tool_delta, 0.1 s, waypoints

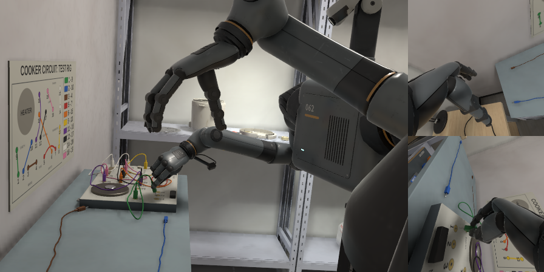R -127 386 1275, -63 78 3, -33 -23 -92, 0, tips 18 35 124, 24 56 125, 6 45 63, -14 43 56. L -20 96 665, 0 100 0, 93 0 36, 96, tips 17 13 122, 29 -106 123, 6 -107 125, -18 -107 121. Base. Camera 468, 1 17 99, 100 -8 0

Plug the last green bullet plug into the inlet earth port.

R506498505502497498500t504512496i499488495m500500500r500500500 L500500500 B500500500
